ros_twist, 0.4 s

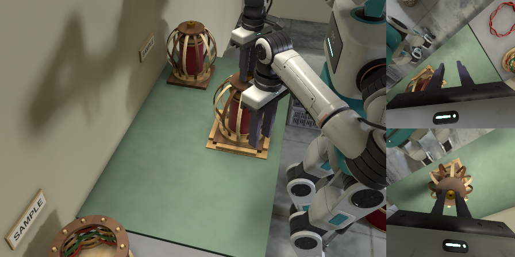R 376 0 259, 0 0 -100, 66 75 0, 29. L 339 300 277, 0 0 -100, 62 78 0, 40. Base. Camera 412 1019 958, 10 -73 -68, -99 -13 -1

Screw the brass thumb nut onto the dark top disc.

right_twist: {linear: {x: 0.001, y: 0.001, z: 0.000}, angular: {x: 0.00, y: -0.02, z: -2.21}}
right_gripper: {position: 0.000}
left_twist: {linear: {x: 0.000, y: 0.000, z: 0.000}, angular: {x: 0.00, y: 0.00, z: 0.00}}
left_gripper: {position: 0.040}
cmd_vel: {linear: {x: 0.000, y: 0.000}, angular: {z: 0.000}}
